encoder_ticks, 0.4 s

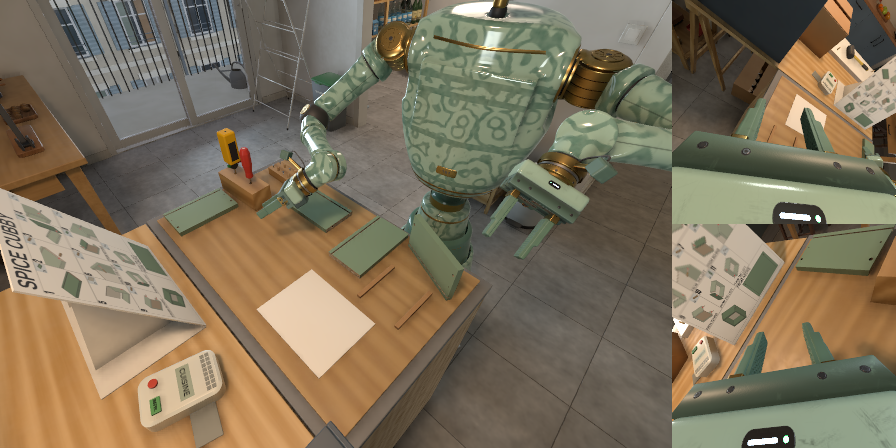R joints 40 40 -51 104 34 -119 -30, 545 -356 142, 58 -61 -54, -81 -49 -31, 50. L joints 87 59 -79 127 67 -76 -73, 537 198 325, 77 -21 -61, 1 -94 34, 50. Torso joints 366. Base. Camera 992 167 704, -61 -40 -68, -55 84 -1
2504,2507,1464,3232,2433,699,1705,50,3042,2720,1148,3489,2805,1182,1212,50,366,0,0,2048

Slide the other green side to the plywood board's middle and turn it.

2535,2601,1455,3111,2422,858,1659,50,3044,2720,1148,3490,2807,1180,1213,50,365,0,0,2048
